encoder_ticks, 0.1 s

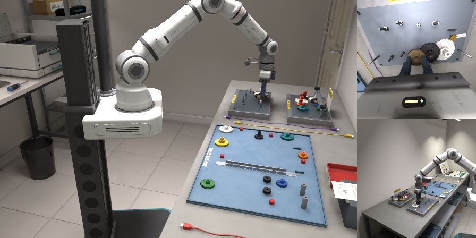R joints -19 49 82 0 50 38, 657 202 73, -1 0 -100, 33 94 0, 27. Torso joints 552. Base. Camera 174 -1234 615, 5 91 -42, 100 -5 0
1835,2602,2978,2047,2617,2481,27,552,0,0,2048

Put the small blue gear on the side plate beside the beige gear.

1840,2580,2983,2047,2634,2476,27,552,0,0,2048
